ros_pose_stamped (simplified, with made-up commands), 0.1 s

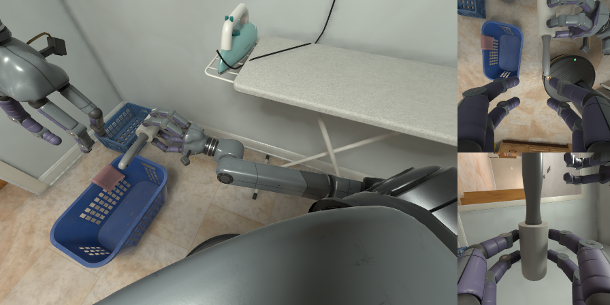R 568 38 812, 58 77 25, -8 -25 97, 45, tips 22 -32 175, 22 33 175, -22 32 175, -22 -32 175. L 466 166 947, -4 3 -100, -63 -78 0, 54, tips 22 37 176, 22 -37 176, -22 -37 176, -22 37 176. Camera 116 -28 1240, 52 -22 -83, -40 -92 0
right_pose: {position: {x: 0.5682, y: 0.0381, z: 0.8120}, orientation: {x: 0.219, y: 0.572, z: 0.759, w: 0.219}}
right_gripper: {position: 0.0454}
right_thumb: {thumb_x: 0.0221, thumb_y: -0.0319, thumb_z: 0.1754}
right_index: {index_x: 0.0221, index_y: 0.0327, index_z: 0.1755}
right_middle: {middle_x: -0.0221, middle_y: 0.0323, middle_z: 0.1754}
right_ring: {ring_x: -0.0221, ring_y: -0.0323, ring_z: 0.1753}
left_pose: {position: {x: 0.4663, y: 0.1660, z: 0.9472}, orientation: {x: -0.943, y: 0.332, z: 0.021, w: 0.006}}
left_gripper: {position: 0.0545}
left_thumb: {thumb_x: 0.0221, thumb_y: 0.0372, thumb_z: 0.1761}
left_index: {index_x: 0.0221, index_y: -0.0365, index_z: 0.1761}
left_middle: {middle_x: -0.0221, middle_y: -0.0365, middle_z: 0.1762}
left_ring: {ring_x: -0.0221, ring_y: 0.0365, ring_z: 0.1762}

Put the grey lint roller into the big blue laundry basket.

right_pose: {position: {x: 0.5683, y: 0.0381, z: 0.8125}, orientation: {x: 0.220, y: 0.572, z: 0.759, w: 0.219}}
right_gripper: {position: 0.0305}
right_thumb: {thumb_x: 0.0221, thumb_y: -0.0178, thumb_z: 0.1714}
right_index: {index_x: 0.0221, index_y: 0.0105, index_z: 0.1683}
right_middle: {middle_x: -0.0221, middle_y: 0.0100, middle_z: 0.1687}
right_ring: {ring_x: -0.0221, ring_y: -0.0100, ring_z: 0.1682}
left_pose: {position: {x: 0.4673, y: 0.1630, z: 0.9450}, orientation: {x: -0.943, y: 0.332, z: 0.021, w: 0.006}}
left_gripper: {position: 0.0551}
left_thumb: {thumb_x: 0.0221, thumb_y: 0.0374, thumb_z: 0.1761}
left_index: {index_x: 0.0221, index_y: -0.0369, index_z: 0.1762}
left_middle: {middle_x: -0.0221, middle_y: -0.0369, middle_z: 0.1762}
left_ring: {ring_x: -0.0221, ring_y: 0.0369, ring_z: 0.1762}
